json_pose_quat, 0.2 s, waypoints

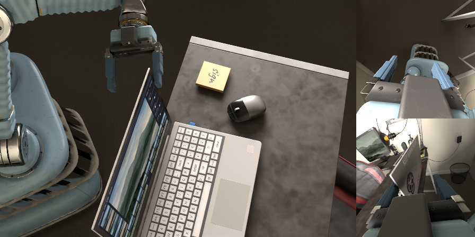R 408 -318 180, -39 -89 -22, -88 44 -20, 94. L 425 203 214, 0 0 -100, 0 -100 0, 94. Camera 278 -805 959, 20 42 -89, 90 -44 0
{"right": {"position": [0.408, -0.318, 0.180], "rotation": [0.484, 0.358, -0.696, 0.392], "gripper": 0.094}, "left": {"position": [0.425, 0.203, 0.214], "rotation": [0.000, 1.000, 0.000, -0.002], "gripper": 0.094}}

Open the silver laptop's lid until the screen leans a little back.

{"right": {"position": [0.393, -0.303, 0.168], "rotation": [0.450, 0.321, -0.721, 0.419]}, "left": {"rotation": [0.000, 1.000, 0.000, 0.000]}}
